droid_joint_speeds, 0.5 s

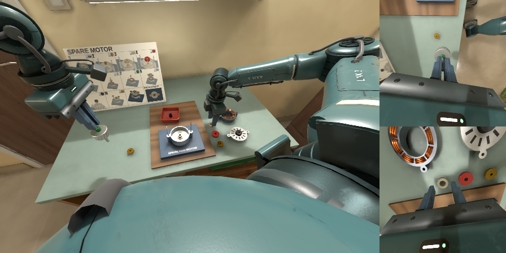R joints 102 68 -120 111 -94 71 -30, 404 -334 39, 0 -1 -100, -96 29 -1, 40. L joints 121 26 -110 102 -64 80 129, 425 79 223, 0 0 -100, -87 49 0, 7. Torso joints 377. Base. Head -29 50. Camera 97 -38 480, 56 -32 -76, -49 -87 0

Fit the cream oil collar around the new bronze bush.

[-0.02, -0.03, -0.08, -0.04, -0.03, -0.10, 0.01, 0.64, 0.00, 0.00, 0.00, 0.00, 0.00, 0.00, 0.00, 1.00, 0.001, 0.000, 0.000, 0.000, 0.00, 0.00]
